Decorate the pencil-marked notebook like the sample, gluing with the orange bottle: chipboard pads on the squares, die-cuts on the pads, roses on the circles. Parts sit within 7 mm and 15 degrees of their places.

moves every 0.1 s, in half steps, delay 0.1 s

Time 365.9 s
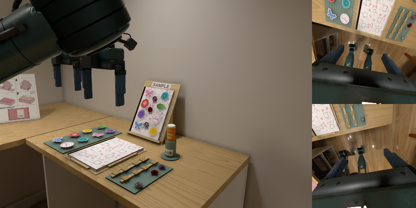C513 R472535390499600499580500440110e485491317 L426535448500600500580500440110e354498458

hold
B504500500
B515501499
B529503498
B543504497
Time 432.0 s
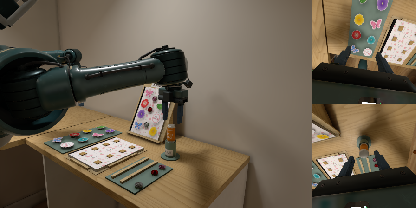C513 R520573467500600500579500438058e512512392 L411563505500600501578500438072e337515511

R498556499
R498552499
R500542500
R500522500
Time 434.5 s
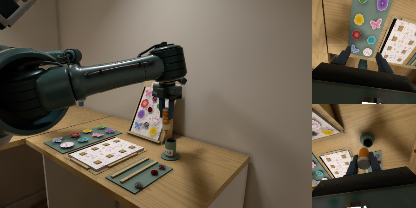C513 R512568469500600500579500438030e512509393 L411563505500600501578500438072e337515511

R405524530
R406532528
R411536528
R416540526e477510545
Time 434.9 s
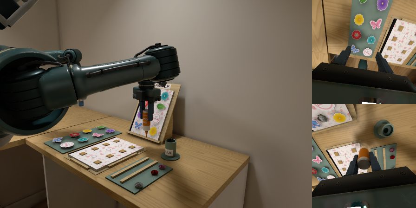C513 R489574476500600500579500438030e507511403 L411563505500600501578500438072e337515511

R431540521e478506538
R453536513e485512526
R477526508
R492512503
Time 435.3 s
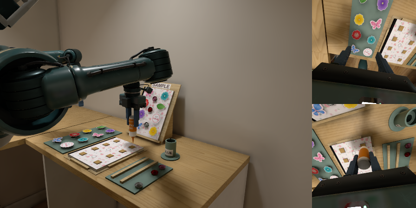C513 R478582479500600500579500438030e504513409 L411564505500600501578500438072e337515511

hold
hold
R501508498 L500500500498500499471
R501518498
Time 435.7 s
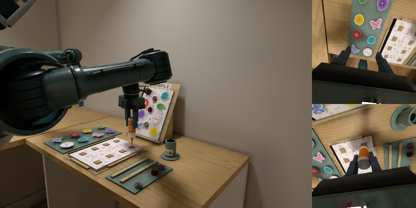C513 R478582479500600500579500438030e504513409 L411563505500600501578500438071e337515511

R501520498
R501512498
R499496497
R496486494
